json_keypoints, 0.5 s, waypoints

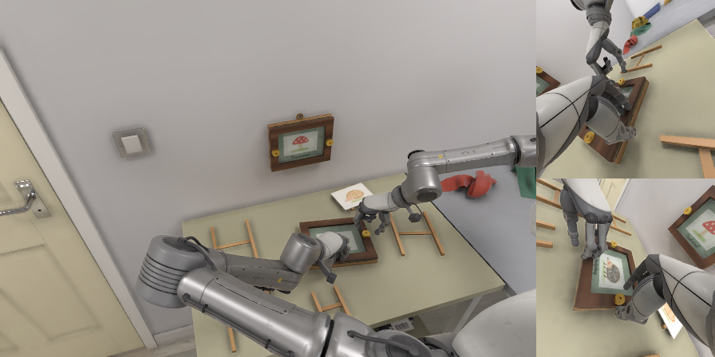R 580 -21 65, 2 3 -100, 61 79 3, 23, tips 14 23 134, 16 78 135, 7 47 80, -11 43 71. L 512 116 41, 11 -17 -98, -52 83 -20, 34, tips 14 -25 134, 26 -75 135, 7 -76 135, -11 -43 71. Base. Camera -51 435 898, 74 -17 -65, -26 -96 -4
{"right": {"points": [577.8, -24.6, 185.1, 566.6, -38.2, 64.5, 592.9, -4.5, 65.8], "thumb": [14.1, 23.4, 133.6], "index": [16.1, 78.0, 135.5], "middle": [7.2, 46.8, 80.1], "ring": [-10.7, 43.1, 70.9]}, "left": {"points": [498.1, 136.5, 158.2, 497.8, 139.0, 35.2, 525.8, 93.9, 46.2], "thumb": [14.4, -25.2, 134.2], "index": [25.9, -75.5, 135.2], "middle": [6.9, -75.9, 135.2], "ring": [-10.7, -43.3, 71.5]}, "base": [0.0, 0.0, 0.000]}

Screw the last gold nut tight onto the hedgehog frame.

{"right": {"points": [581.6, -22.0, 185.8, 568.7, -38.3, 65.3, 597.9, -0.9, 66.4], "thumb": [13.7, 18.9, 135.2], "index": [16.6, 83.9, 137.0], "middle": [6.2, 47.2, 86.6], "ring": [-10.7, 43.0, 70.9]}, "left": {"points": [500.2, 135.8, 146.7, 496.6, 141.1, 23.6, 525.8, 94.5, 33.5], "thumb": [14.7, -25.9, 133.5], "index": [25.7, -74.5, 135.5], "middle": [6.9, -80.8, 138.3], "ring": [-10.6, -43.3, 71.8]}, "base": [0.0, 0.1, 0.000]}
